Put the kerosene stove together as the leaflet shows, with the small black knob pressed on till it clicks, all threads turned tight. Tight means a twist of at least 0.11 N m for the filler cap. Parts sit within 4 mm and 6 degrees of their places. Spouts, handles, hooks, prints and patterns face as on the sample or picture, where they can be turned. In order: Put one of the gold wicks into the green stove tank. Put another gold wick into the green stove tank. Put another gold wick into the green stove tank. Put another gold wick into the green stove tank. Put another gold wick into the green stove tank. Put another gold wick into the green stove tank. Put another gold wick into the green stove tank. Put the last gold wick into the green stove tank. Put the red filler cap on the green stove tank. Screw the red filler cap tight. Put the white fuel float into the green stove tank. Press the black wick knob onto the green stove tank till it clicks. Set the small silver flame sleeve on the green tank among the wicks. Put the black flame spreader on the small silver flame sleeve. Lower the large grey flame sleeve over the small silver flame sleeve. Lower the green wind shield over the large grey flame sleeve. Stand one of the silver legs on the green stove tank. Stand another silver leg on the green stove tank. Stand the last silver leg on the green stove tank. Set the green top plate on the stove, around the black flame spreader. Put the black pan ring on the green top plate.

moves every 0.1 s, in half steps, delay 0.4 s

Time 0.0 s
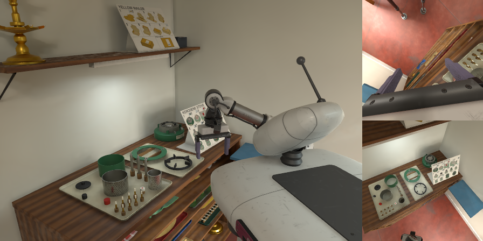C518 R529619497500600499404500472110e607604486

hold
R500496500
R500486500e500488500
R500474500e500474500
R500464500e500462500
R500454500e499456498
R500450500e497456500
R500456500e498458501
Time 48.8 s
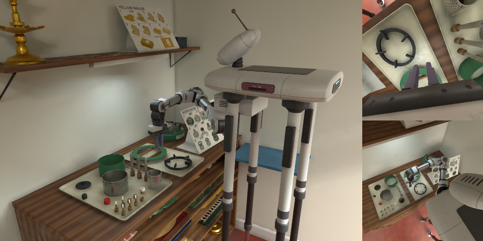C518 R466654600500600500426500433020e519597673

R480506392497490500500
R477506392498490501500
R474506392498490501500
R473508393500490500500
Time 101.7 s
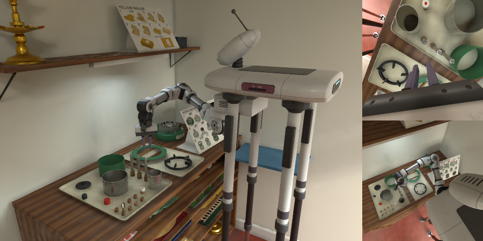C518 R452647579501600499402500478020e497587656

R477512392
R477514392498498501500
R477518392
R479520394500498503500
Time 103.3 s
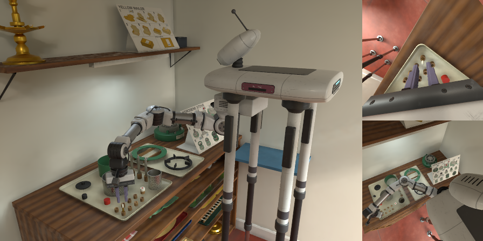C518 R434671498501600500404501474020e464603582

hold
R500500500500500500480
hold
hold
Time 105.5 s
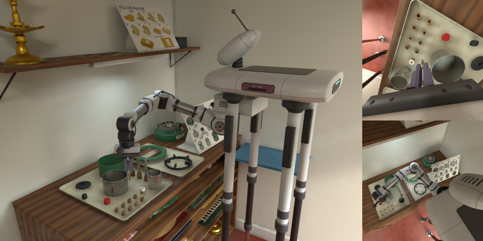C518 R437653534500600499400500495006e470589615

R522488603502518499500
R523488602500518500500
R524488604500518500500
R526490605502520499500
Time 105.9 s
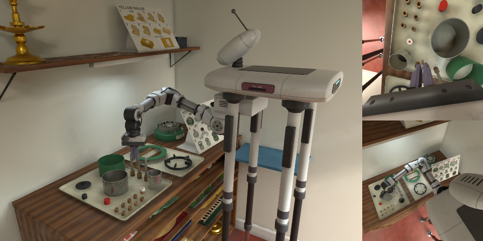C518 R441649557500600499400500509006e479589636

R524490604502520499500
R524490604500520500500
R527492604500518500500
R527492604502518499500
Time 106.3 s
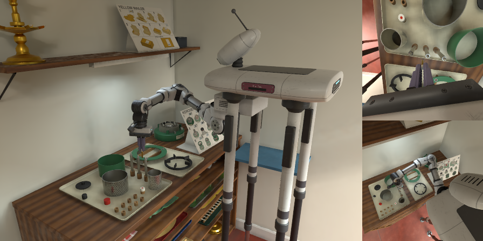C518 R447647580500600499403500522006e494588653

R526492602502520499500
R526492602500520500500
R527492604500520500500
R527492604502522499500
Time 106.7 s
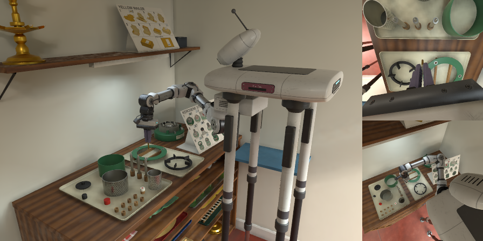C518 R453645602499600499407500536006e512587667

R526492605502522499500
R524494604500520500500
R524494604500520500500
R523494605502522499500
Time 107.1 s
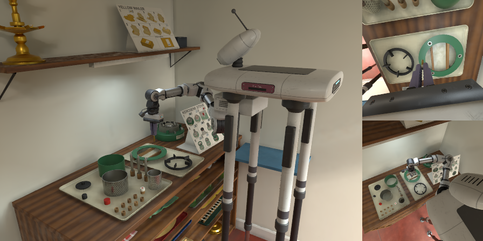C518 R459643625499600499414500550006e531589675

R523492605502524499500
R521492606500524500500
R519492606500524500500e539490495
R519494606502524499500
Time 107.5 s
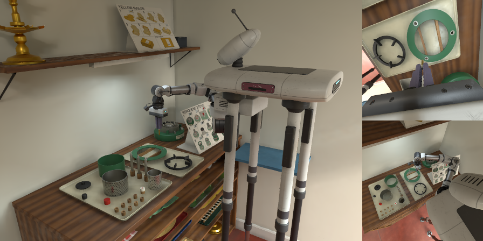C518 R465641647500600499423500563006e547590678

R516492606503524500500
R513492606501526502500
R511496607500526500500
R509498607500528500500
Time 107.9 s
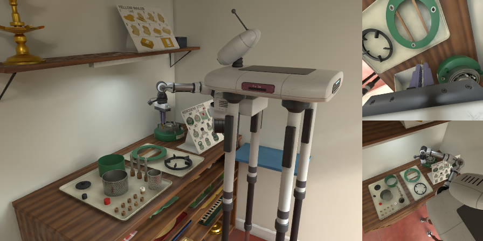C518 R469640670500600498435501576006e558590678

R503500606502530499500
R501510601502530499500
R496524589503528500500
R496534565501522502500
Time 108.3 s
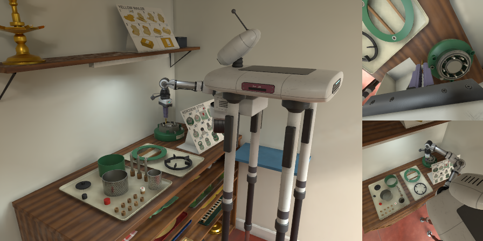C518 R473638693499600498451501587006e560591677

R496538535501512502500
R498530513
R498516501502502499500
hold
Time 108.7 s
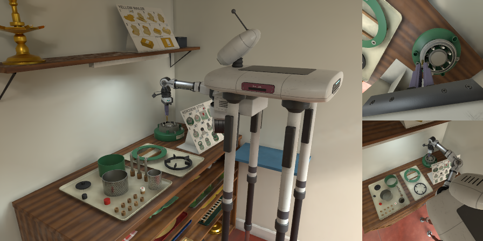C518 R473642714500600499471501596006e555593678

R499500498500500500500
hold
R499510498
R500528497
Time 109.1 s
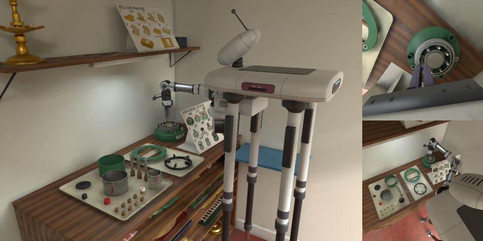C518 R473647717500600499475501597006e554596679

R502536496
R502532499
R500528500
R500526500
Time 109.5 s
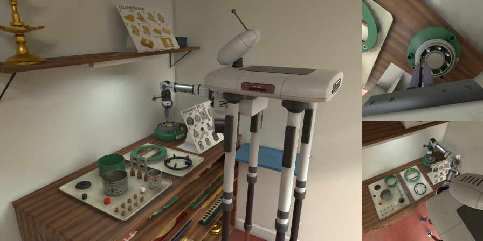C518 R473649717500600499475501597006e554596679

R500528500
R500532500
R500536500
R500538500
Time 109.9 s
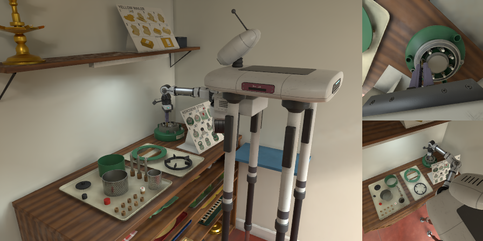C518 R473656716500600499475501597006e555600680

R500530500
R499516498
R499506498
R499502498
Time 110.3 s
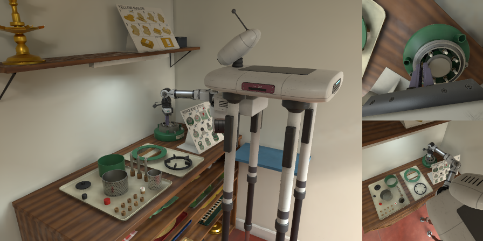C518 R473662716500600499475501597006e555602680

R500500500
hold
hold
R499500498500500500534
hold
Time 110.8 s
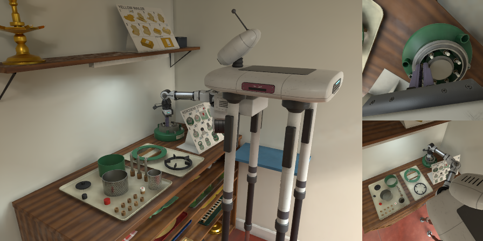C518 R473663716500600499475501597006e555604681

hold
hold
hold
hold
R500486500
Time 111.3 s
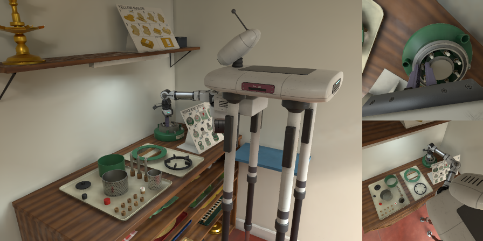C518 R473664716500600499475501597021e555604681

R500464497
R494450478500496500500
R486448451500492500500
R478456423500490500500
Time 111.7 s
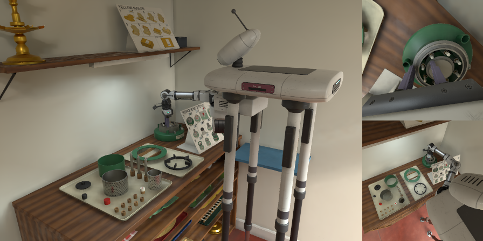C518 R473663716500600499475501597040e555604681

R472470405500488500500
R470480396500486500500
R469488394500486500500
R467492393498486501500
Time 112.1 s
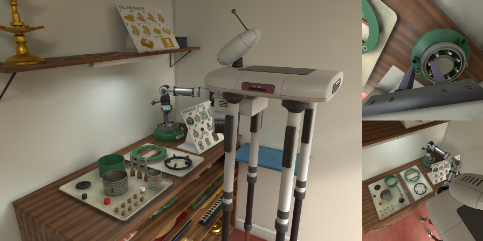C518 R471653709499600499472501596040e555599680

R467494393498488501500
R467496393500488500500
R467498393499488498500
R467500393497490500500
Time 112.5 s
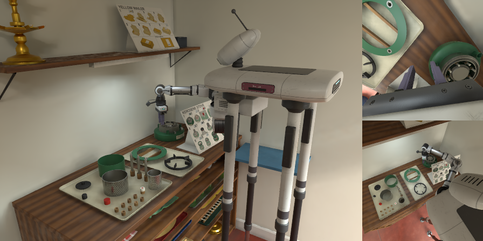C518 R464649687499600500462500592040e554594679

R467500393498490501500
R464498393500490500500
R464498393500490500500
R466500394500490500500
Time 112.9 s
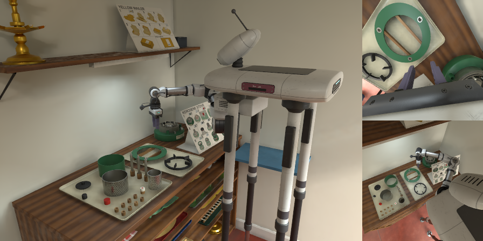C518 R456648663500600500454500589040e546592678

R466500394498488501500
R466500394498488501500
R466500394500488500500
R466500394500486500500
